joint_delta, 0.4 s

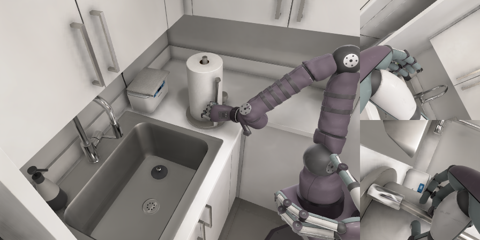R joints -3 -24 -34 141 39 -46 -134, 302 -621 104, -6 -94 -34, 100 -7 0, 16, tips 15 19 122, 16 66 122, 7 34 72, -9 34 66, -22 32 58. L joints -31 -33 9 118 2 23 84, 383 47 514, 21 -98 0, -97 -21 16, 114, tips 15 24 137, 21 -109 141, 4 -109 141, -13 -110 136, -28 -111 118. Torso joints 438. Camera 663 267 975, -16 -70 -70, -95 31 -9

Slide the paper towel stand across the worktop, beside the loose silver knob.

R500500498499498501501509t501494499i499505500m499501510r500499504l500499504 L500500501500500500500500
